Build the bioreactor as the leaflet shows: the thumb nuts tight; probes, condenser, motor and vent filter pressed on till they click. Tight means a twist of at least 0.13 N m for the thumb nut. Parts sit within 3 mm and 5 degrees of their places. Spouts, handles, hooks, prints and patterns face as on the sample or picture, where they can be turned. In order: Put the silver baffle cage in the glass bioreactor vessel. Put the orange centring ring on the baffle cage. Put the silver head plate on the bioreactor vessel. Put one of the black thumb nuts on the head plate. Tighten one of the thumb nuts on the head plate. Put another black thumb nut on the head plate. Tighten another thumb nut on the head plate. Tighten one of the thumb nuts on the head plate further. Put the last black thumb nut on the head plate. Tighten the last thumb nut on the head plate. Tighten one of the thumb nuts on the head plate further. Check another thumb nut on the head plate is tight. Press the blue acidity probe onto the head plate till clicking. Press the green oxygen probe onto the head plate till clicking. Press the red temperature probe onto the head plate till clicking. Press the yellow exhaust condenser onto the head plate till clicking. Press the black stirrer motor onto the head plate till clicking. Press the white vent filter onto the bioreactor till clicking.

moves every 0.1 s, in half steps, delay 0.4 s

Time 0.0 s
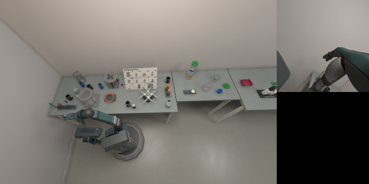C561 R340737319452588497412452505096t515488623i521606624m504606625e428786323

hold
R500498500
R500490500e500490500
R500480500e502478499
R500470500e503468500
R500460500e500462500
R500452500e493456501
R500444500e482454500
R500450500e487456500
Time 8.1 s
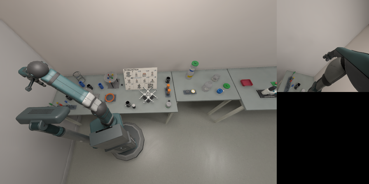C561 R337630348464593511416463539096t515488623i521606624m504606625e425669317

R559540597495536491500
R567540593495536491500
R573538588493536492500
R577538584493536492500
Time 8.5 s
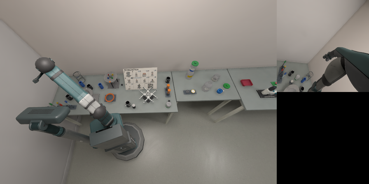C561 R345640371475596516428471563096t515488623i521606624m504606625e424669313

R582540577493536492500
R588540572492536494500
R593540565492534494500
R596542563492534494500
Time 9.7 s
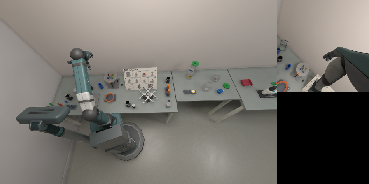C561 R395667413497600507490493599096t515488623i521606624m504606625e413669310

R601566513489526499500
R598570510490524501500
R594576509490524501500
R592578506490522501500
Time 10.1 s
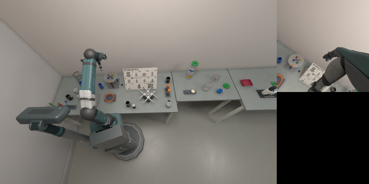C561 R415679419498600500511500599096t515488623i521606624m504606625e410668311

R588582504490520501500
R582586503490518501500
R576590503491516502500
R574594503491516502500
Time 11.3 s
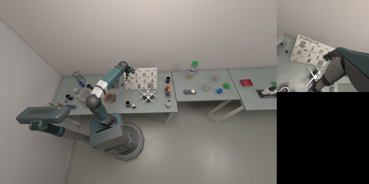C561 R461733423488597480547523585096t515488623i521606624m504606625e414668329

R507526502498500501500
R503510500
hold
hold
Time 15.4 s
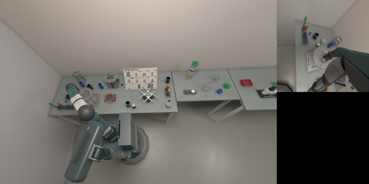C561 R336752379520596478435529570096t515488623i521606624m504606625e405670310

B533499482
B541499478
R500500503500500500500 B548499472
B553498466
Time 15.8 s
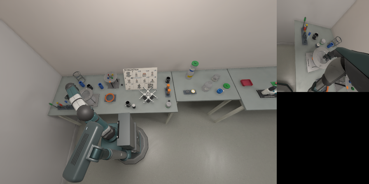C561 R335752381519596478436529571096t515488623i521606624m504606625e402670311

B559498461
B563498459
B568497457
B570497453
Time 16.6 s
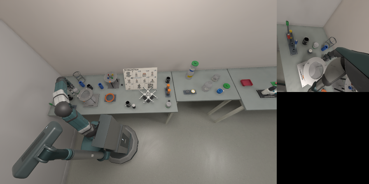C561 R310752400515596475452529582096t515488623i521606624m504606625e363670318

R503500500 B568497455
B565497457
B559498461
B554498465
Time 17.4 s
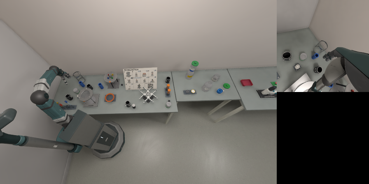C561 R286752433508596472475529592096t515488623i521606624m504606625e313670341

B517499489
B509500495
R499500498
hold
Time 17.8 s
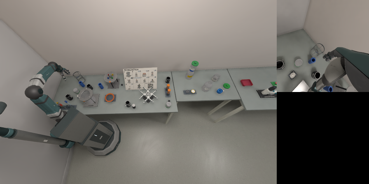C561 R279752446505596471483529594096t515488623i521606624m504606625e299670351

hold
hold
hold
hold
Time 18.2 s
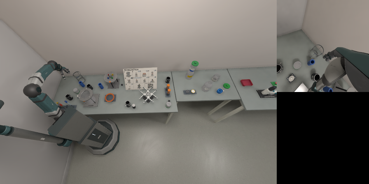C561 R276752450505596471485529594096t515488623i521606624m504606625e295670353

hold
hold
Rt500501500i500499500m500499500
Rt503513502i500498501m500490500
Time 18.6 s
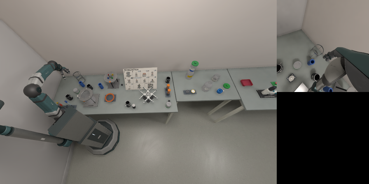C561 R277752449504596471486529595096t515488623i521606624m504606625e296670353

Rt504523503m500490500
Rt505538502
Rt504538498
Rt504536495
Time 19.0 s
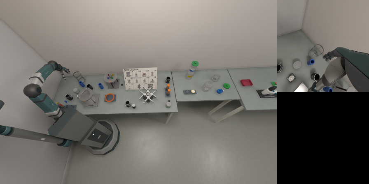C561 R277752449504596471486529595096t515489623i521605624m504606625e296670353

Rt503530492
hold
hold
hold
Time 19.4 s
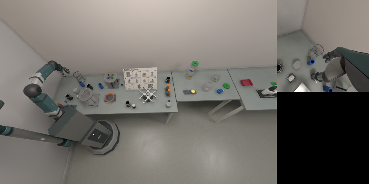C561 R277752449504596471486529595056t520529625i521604625m504596625e296670353

R498492510499496498500
R496488520495492497500
R490500540492486494500
R487522559489480493500
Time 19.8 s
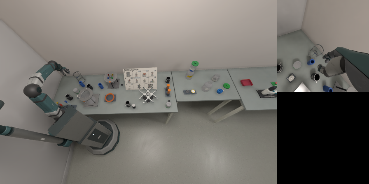C561 R277752449504596471486529595032t523553619i521604625m504596625e296670353

R483544572487474490500
R480560581484470490500
R479570584484468490500
R481576579485468492500
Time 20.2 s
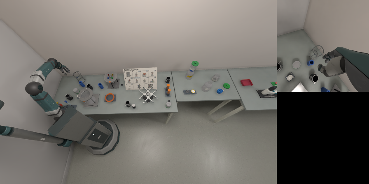C561 R276751454508594468481533593032t523553618i521604625m504596625e295671359

R483580575485468492500
R483580570484468493500
R485580563485470495500
R488574550486474496500
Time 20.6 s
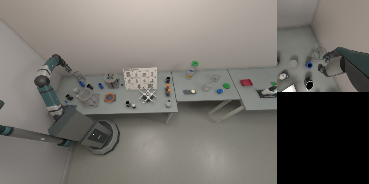C561 R272764472524588460463546581032t523553618i521604625m504596625e290683383

R492558531490480498500
R496542517494486500500
R498520507
R500506503500498500500
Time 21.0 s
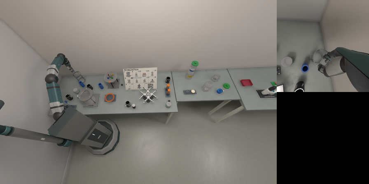C561 R270781486537582456449557564032t523553618i521604625m504596625e285706404

hold
hold
hold
hold
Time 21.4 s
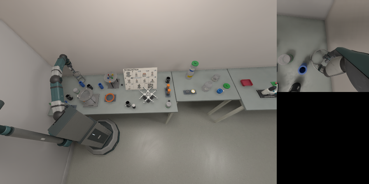C561 R269788489542580456444560557032t523553618i521604625m504596625e283720411

R500514497t500501499
R500532497
R499544498
R500548500
R500548500
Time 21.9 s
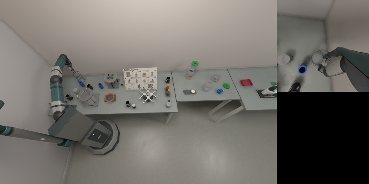C561 R269788489542580457444560557032t523553618i521604625m504596625e283720411

R500546500
R500544500
R500544500
R500546500
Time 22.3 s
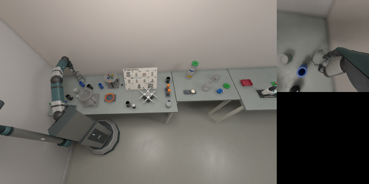C561 R269798489542580456444560557031t523554617i521604625m504596625e283722412

R500544500
R500540500
R500530500
R500516500
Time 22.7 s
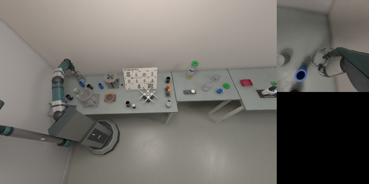C561 R269806489542580457444560557031t523554617i521604625m504596625e283725413

hold
R500500500
hold
Rt499491504m500506499
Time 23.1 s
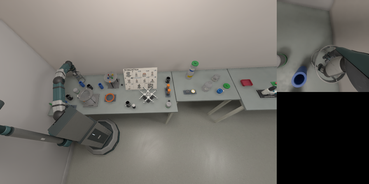C561 R269815489542580457444560557031t523554617i521604625m504596625e282729414

Rt500490504
Rt500491504m500507499
Rt500492503m500507499
Rt499492502m500507499
Rm500506499
Rt498496500m500505499
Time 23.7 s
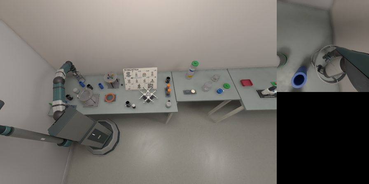C561 R269815489542580457444560557039t522548620i521604625m504601625e282730414

Rt498496500m500505499
Rt498496500m500506498
Rt498496500m500506498
Rt499495501
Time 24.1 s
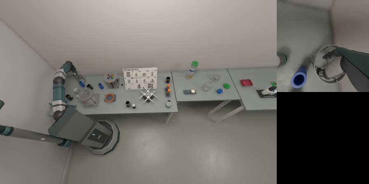C561 R269815489542580457444560557050t522541622i521604625m504608624e282730414

Rt499493502m500503500
Rt499491502m500500501
R500496500
R500482500
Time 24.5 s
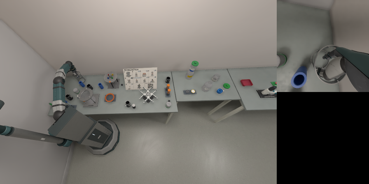C561 R269815489542580457444560557051t520542621i521604625m504613623e282730414

R500462500
R502438499500508500500
R503416495500516500500
R508404488500524500500
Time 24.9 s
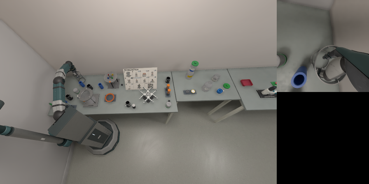C561 R269815489542580457444560557052t518541621i521604625m504614623e282730414

R514398480500530500500
R520400467500534500500
R526404457500536500500
R531412447500536500500
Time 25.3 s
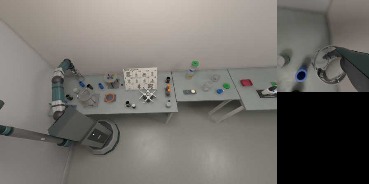C561 R269803488539580454448560560052t518541621i521604625m504613624e283723412

R534420439500536500500
R538430433500536500500
R541436428500536500500
R543444424498536501500
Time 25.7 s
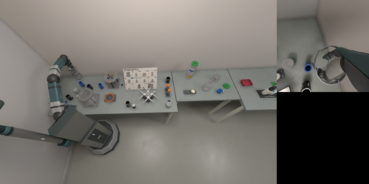C561 R273782482528580446463560571052t518541621i521604625m504613624e287707404

R543452424497538500500
R543460424498538501500
R543466424500536500500
R544470423500536500500
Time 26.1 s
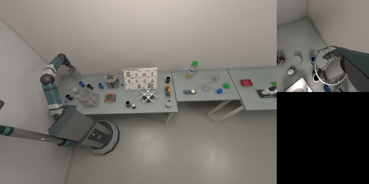C561 R279769470514580442481560578052t518541621i521604625m504613624e292689390

R544476423500536500500
R543482424498536501500
R541486425497536500500
R540492426498536501500
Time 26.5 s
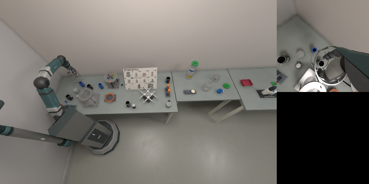C561 R289758451496580440506560580052t518541621i521604625m504613624e297677373

R539496429500536500500
R538500431500536500500
R538506431500536500500
R535516433498536501500
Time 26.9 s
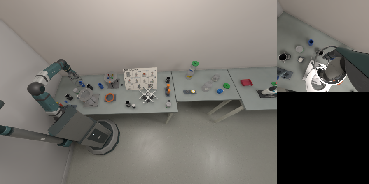C561 R297754435480580443527560575052t518541621i521604625m504613624e300670356

R532524439498536501500
R525538452500532500500
R518548466500524500500
R510546484500514500500
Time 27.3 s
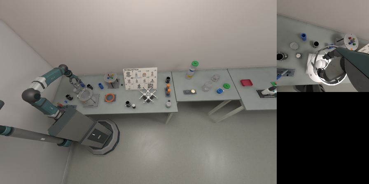C561 R304754422467580450544560567052t518541621i521604625m504613624e300668341

R505538496
R500520500
R500506500
hold
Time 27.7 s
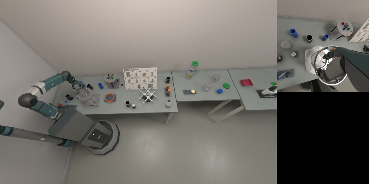C561 R310762410455580460560560553052t518541621i521604625m504613624e299667334

hold
R500504503500506500500
R498508504502512499500
R498512504503514500500
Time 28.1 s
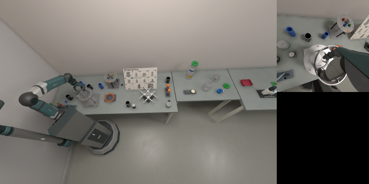C561 R310767409454580461561560551052t518541621i521604625m504613624e299667335

R500510503503512500500
R500512500502508499500
R500512500
R500512500
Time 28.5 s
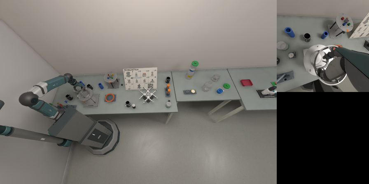C561 R310768409453580463563560549052t518541621i521604625m504613624e299667336

R500510500
R500506500
R500502500
hold
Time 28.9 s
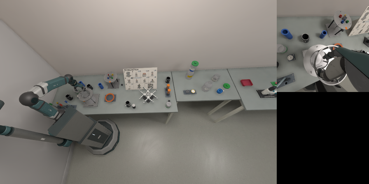C561 R310770410450581468566559546052t518541621i521604625m504613624e299667336

hold
R500514500
R500530500
R500542500
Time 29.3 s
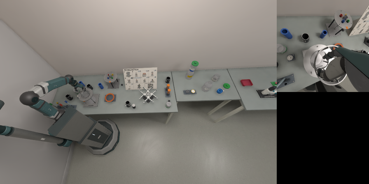C561 R310772410450581468566559546052t518541621i521604625m504613624e300667337

R500546500
R500546500
R500546500
R500546500
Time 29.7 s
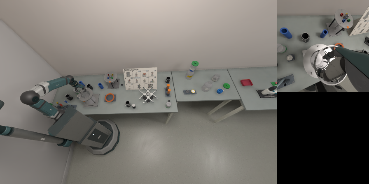C561 R310775410450581468566559546052t518541621i521604625m504613624e300668339

R500546500
R502548499
R500550500
R500556500
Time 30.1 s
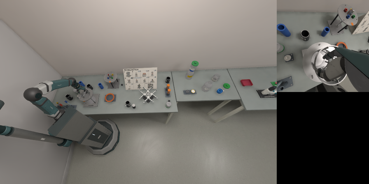C561 R310784410450580467566559546052t518541621i521604625m504613624e302668346

R500560500
R502556499
R500548500
R500536500
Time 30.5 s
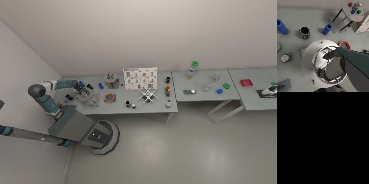C561 R310796410450580467566559546052t518541621i521604625m504613624e304670354

R500524500
R500512500
hold
Rt500489503m500504499
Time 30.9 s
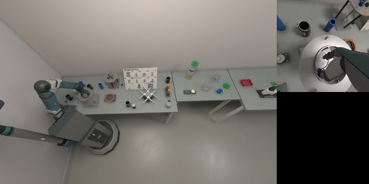C561 R310808410450580467566559546052t518541621i521604625m504612624e307674365

Rt500488504m500505499
R500500500t500490503m499502500
Rt501494502m499500500
hold
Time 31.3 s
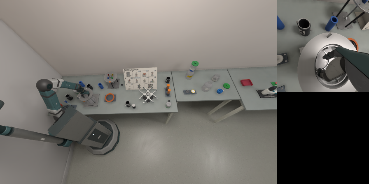C561 R310811410450581468566559546054t517540621i521604625m504614624e308675368

hold
Rm500502499
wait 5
Rt502507498m500493501
Rt502508498
hold
R500500500500500500500m500498501
hold
hold
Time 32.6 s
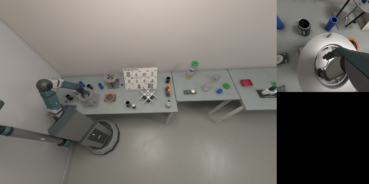C561 R310811410450581468566559546050t518542621i521604625m504610625e308675368

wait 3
R497486497
R495468497500498500500
R495446497
R499428498
R500414500
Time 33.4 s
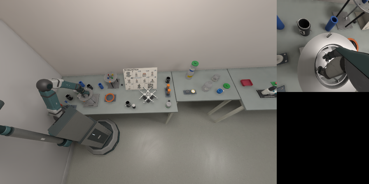C561 R310811410450581468566559546042t519548620i521604625m504606626e308675368

R500408500
R500412500
R500424500
R501444502
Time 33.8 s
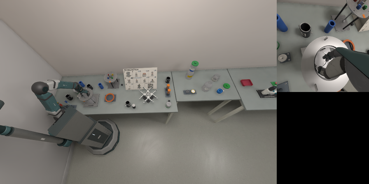C561 R309800410451581467566559546042t519548620i521604625m504606626e305671358

R500464500
R500482500
hold
hold
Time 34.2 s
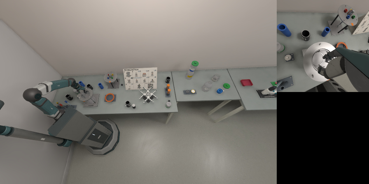C561 R309782410451581468566559547042t519548620i521604625m504606626e301668343

hold
B498500502
B490500506
B480500512
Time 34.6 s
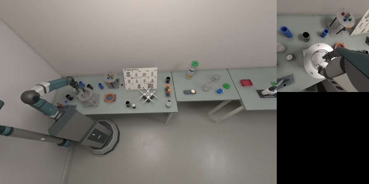C561 R309777409451581467566559546042t519548620i521604625m504606626e300668339

R504498499 B469499519
B459499525
R500500500 B450499529
B443498533
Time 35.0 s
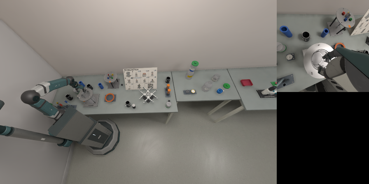C561 R310777409451581467566559547042t519548620i521604625m504606626e301668339

B437498538
B433498538
B431498539
R500500500 B430497542
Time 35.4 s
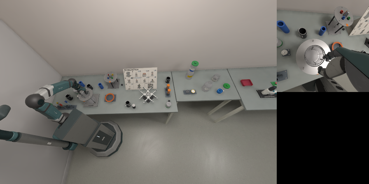C561 R317777402453581464563559550042t519548620i521604625m504606626e315668330

B432497540
B435497537
B440498533
B447498530
